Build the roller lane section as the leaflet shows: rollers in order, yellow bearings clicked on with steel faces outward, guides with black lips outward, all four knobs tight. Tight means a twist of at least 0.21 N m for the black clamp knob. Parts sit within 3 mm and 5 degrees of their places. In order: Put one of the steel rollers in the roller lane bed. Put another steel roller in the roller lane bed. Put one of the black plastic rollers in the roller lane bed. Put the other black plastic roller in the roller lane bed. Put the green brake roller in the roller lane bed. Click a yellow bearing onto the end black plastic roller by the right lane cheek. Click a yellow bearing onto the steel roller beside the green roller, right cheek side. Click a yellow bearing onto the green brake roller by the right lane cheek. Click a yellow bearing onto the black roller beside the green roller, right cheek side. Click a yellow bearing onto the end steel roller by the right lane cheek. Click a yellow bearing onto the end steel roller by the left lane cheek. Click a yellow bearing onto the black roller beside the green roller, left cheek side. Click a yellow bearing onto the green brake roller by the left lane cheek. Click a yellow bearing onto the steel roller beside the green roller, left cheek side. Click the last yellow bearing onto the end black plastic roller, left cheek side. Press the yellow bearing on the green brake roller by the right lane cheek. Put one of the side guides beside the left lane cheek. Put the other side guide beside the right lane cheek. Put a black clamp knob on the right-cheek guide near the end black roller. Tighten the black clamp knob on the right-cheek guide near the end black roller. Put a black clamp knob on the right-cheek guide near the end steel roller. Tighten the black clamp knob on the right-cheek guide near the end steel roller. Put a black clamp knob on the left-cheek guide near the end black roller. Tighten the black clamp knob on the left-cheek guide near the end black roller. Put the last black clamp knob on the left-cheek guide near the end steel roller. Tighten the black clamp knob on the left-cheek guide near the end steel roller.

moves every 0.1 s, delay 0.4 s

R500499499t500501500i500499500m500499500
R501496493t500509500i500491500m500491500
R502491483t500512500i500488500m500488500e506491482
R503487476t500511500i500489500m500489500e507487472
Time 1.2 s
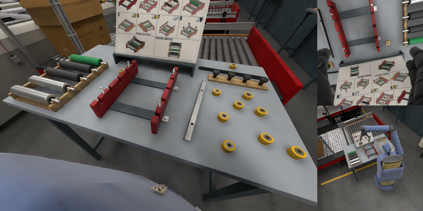C548 R467494354500600500414500551152t500408677i515590678m485590678e533426263 E532548

R504486475t500509499i500490499m500490499e507488472
R502491482t500507500i500489500m500489500e506493481
Rt500506500i500489500m500489500
R500499499t500506500i500489500m500489500
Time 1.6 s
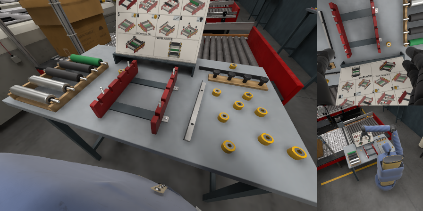C548 R467492350500600500414500551139t500418677i515580679m485580679e535425260 E532548

Rt500507500i500489500m500489500
R499499499t500507500i500489500m500489500
Rt500508500i500489500m500489500
Rt500508500i500489500m500489500
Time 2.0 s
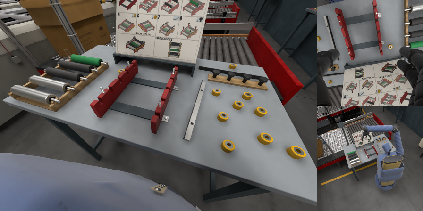C548 R468489344500600500414499551118t500427677i515568678m485568678e537421252 E532548

R498498498t500509500i500488500m500488500
Rt500509500i500488500m500488500
Rt500509500i500488500m500488500
Rt500509500i500488500m500488500
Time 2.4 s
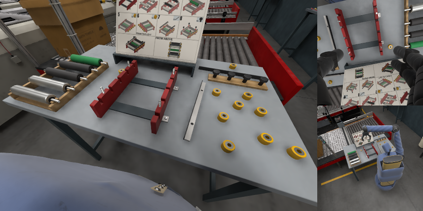C548 R468489344500600500414500551097t500435677i515555678m485555678e537421251 E532548

Rt500510500i500495500m500495500
Rt500511500i500495500m500495500
Rt500512500
Rt500503500i500498500m500498500
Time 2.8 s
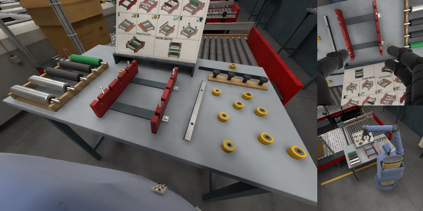C548 R468488344500600500414500551073t500446677i515541678m485541678e536421251 E532548

Rt500508498i500491498m500491498
R499498499t500505500i500499500m500499500
R499495499t500511498i500493499m500493499e500496501
R499490499t500502501i500503501m500503501e501491502
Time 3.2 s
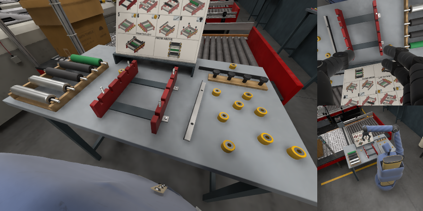C548 R468488344500600500414500551054t500459677i515535678m485535678e536421251 E532548

R499486499e502486502
R499483499e501483501
R500479499t500499500i500502500m500502500e500480500
R499475499e497479499
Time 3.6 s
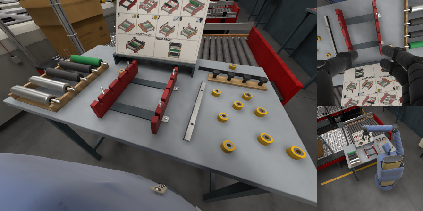C548 R468488344500600500414500551044t500464676i515531678m485531678e536421251 E532548

R499472499e493478496
R499475499e496479498
R499477499e498479500
R500479500e500479501
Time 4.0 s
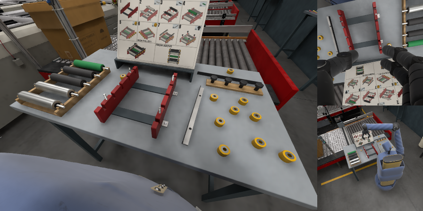C548 R468488344500600500414500551046t500465677i515534678m485534678e536422251 E532548

R499478499e500479501
R499480498e502479502
R499479499e501479501
R499477499e500479500
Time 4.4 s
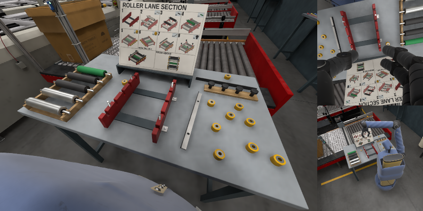C548 R468486344500600500414500551046t500465677i515534678m485534678e534422250 E532548

R499478499e500479501
R499480499e502480502
R499479499e500480501
R499478499e499480500
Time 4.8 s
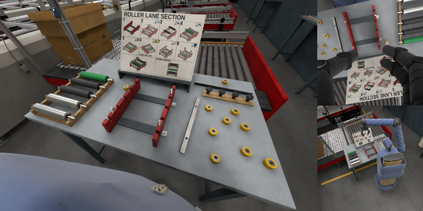C548 R468487344500600500414500551046t500465677i515534678m485534678e534422250 E532548

R499479499e500480501
R499480499e502480502
R499478499e500480501
R500478499e500480501
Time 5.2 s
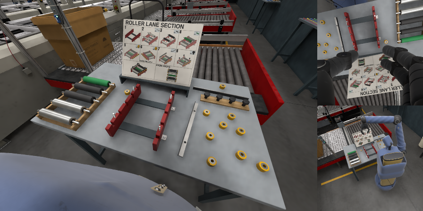C548 R468487344500600500414500551046t500465677i515534678m485534678e534420250 E532548

R499480499e502480502
R499480499e501480501
R499478499e499479500
R499478498e500479501
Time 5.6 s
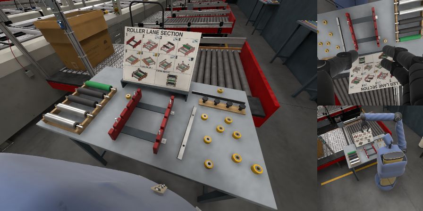C548 R468486344500600500414499551046t500465677i515534678m485534678e534422250 E532548

R499477498e500479501
R499479499e501480501
R499479499e501479501
R499479499e501479501
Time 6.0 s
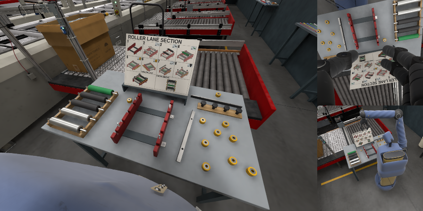C548 R468487344500600500414500551046t500465677i515534678m485534678e534422250 E532548

R499478499e500479501
R499478499e500479501
R499480499e503479503
R499483499e507480506
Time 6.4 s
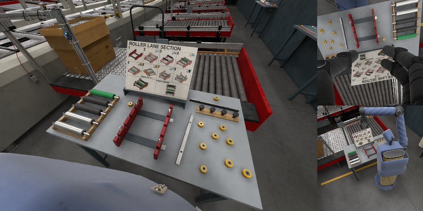C548 R468487344500600500414500551046t500465677i515534678m485534678e534422250 E532548

R500488499e506485505
R500492499e503492502
Re500498500
hold
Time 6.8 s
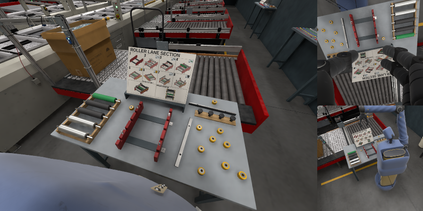C548 R468488344500600500414500551046t500465677i515534678m485534678e535422250 E532548

hold
B499501502
B498503506
B496506513
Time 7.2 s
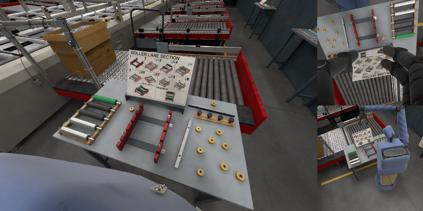C548 R468489344500600500414500551046t500465677i515534678m485534678e537421251 E532548

B493510521
B490514528
B488517534
B485520541
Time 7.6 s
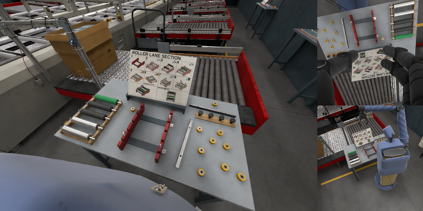C548 R468488344499600500414499551046t500465677i515534678m485534678e536421251 E532548

B483523547
B481526553
B478529560
B476531564
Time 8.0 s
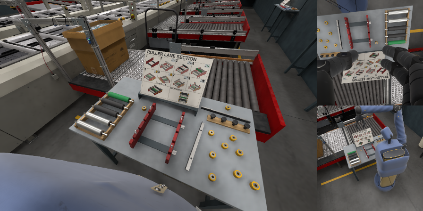C548 R468488344499600500414499551046t500465677i515534678m485534678e538421250 E532548

B475533568
B473535573
B471537577
B470538579
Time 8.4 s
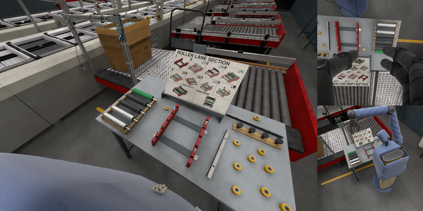C548 R468488344499600500414499551046t500465677i515534678m485534678e539421250 E532548

B470539581
B469540584
B468540584
B467541585
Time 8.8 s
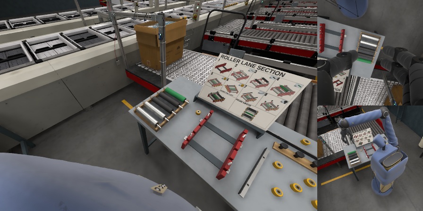C548 R468488344500600500414500551046t500465677i515534678m485534678e539421249 E532548

B468541585
B468541586
B469539583
B469539581
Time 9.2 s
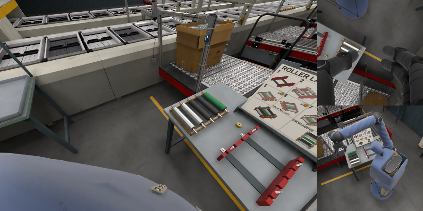C548 R468488344500600500414500551046t500465677i515534678m485534678e540421249 E532548

B470538579
B472536576
B473535572
B475533568
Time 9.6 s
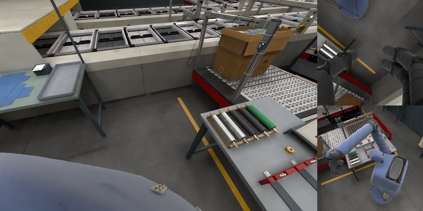C548 R468488344500600500414500551046t500465677i515534678m485534678e540421249 E532548

B477530563
B479528558
B481525552
B483522546
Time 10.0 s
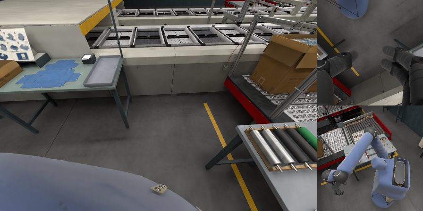C548 R468488344500600500414500551046t500465677i515534678m485534678e539421249 E532548

B485520539
B488517533
B491513526
B493509519
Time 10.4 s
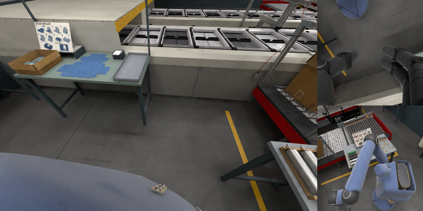C548 R468488344500600500414500551046t500465677i515534678m485534678e536421251 E532548

B496506512
R501498497
hold
hold
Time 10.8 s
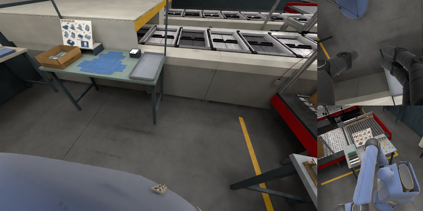C548 R468489344500600500414500551046t500465677i515534678m485534678e538421251 E532548

hold
hold
hold
hold
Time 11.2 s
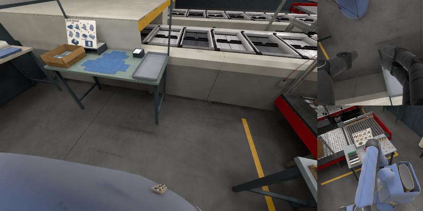C548 R468488344500600500414500551046t500465677i515534678m485534678e536421251 E532548

hold
E499500
E488499
E466496
E437493
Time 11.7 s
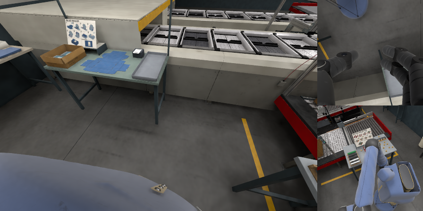C548 R468488344500600500414500551046t500465677i515534678m485534678e536421251 E532548

E408490
E382488
E359486
E343484
E333483
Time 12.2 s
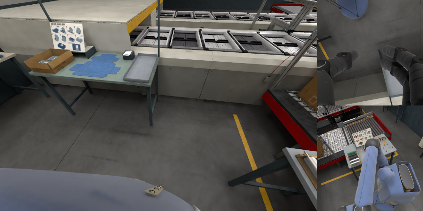C547 R455488340500600500409500541046t500465677i515534678m485534678e534421255 E525547

E330482
E334483
E345484
E363486
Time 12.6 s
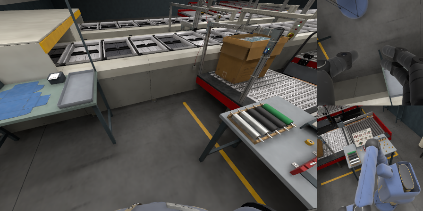C544 R404490301500600500401500487046t500465677i515534678m485534678e515422270 E494544

E387488
E416491
E447494
hold
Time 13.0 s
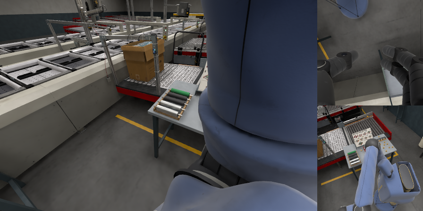C540 R381491222500600500434500425046t500465677i515534678m485534678e484424272 E452539

hold
hold
hold
hold
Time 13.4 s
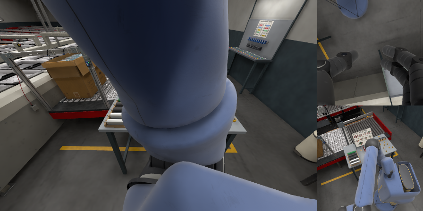C537 R394492175500600500470500405046t500465677i515534678m485534678e468424263 E428537

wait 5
R501499500499499500500
R501499501
R501498502499499499500
R501498502499499499500
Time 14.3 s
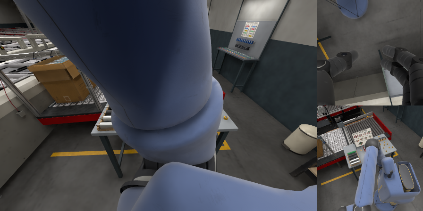C537 R396492171500600500474500403046t500465677i515534678m485534678e467425262 E426537

R501499502499499499500
R501499502499498499500
R501498502498498499500
R501498503498498499500
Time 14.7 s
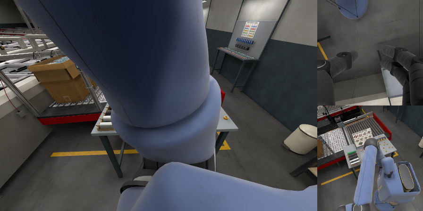C537 R396492172501600498475498403046t500465677i515534678m485534678e466425264 E426537

R500498504498498499500
R500498504498498498500
R500498505497497498500
R500498505497497498500
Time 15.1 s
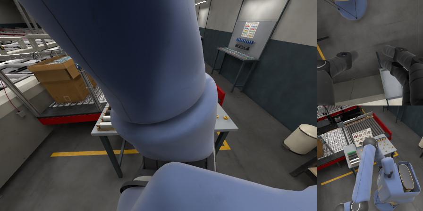C537 R396491173502600496478496403046t500465677i515534678m485534678e464425267 E426537

R500497506497497498500e486504515
R500497506497497498500
R499497506497497498500
R499498506497497498500
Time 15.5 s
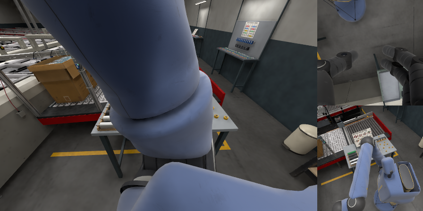C537 R395491175505600492481493402046t500465677i515534678m485534678e461425273 E426537

R499498507496497498500
R499497508495496499500
R498497510495496498500
R498497510496497498500e483509521
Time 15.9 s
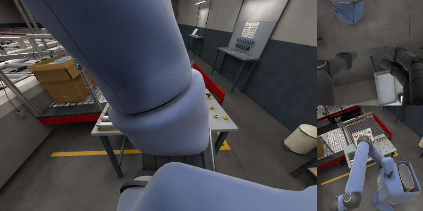C537 R394490178508599488485490402046t500465677i515534678m485534678e456427279 E426537

R498498510496497498500
R497497510495496498500
R497497511495496498500
R497498512495496498500
